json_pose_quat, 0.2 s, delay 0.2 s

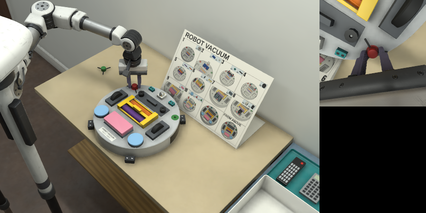R 613 -298 874, 0 0 -100, -36 93 0, 28. Base. Camera -394 -817 1906, 65 26 -72, 37 -93 0
{"arm": {"position": [0.613, -0.298, 0.874], "rotation": [0.001, -0.185, 0.983, -0.001], "gripper": 0.028}, "base": [0.000, 0.000, 0.000]}

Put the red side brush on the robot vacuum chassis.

{"arm": {"position": [0.613, -0.296, 0.891], "rotation": [0.002, -0.185, 0.983, -0.001]}}
